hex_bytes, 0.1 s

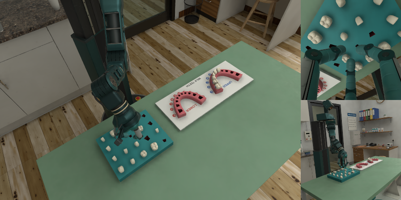R -121 677 371, 0 100 4, -74 -3 67, 23, tips 0 -20 152, 17 10 152, -17 10 152. Base. Camera 776, -5 78 62, 100 7 0

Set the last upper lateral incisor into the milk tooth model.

91E88480781180F8D5D69800800800800800800800800800800800800
